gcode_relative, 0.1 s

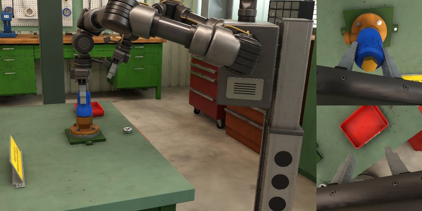R 614 -197 182, 39 5 -92, 12 -99 0, 60. L 619 128 148, 0 0 -100, -26 97 0, 46. Base. Camera 124 1381 499, 16 -95 -27, -98 -18 3

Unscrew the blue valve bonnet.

T2 G91 G1 X0.0 Y0.0 Z0.0 A0.0 B0.0 C0.1 S59.5
